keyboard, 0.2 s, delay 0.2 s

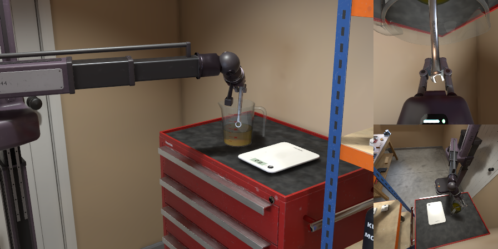R 179 425 1662, 28 62 73, -94 1 35, 16. Camera 614, -1 31 95, 100 3 0

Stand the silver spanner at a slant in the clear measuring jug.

> f17 x16
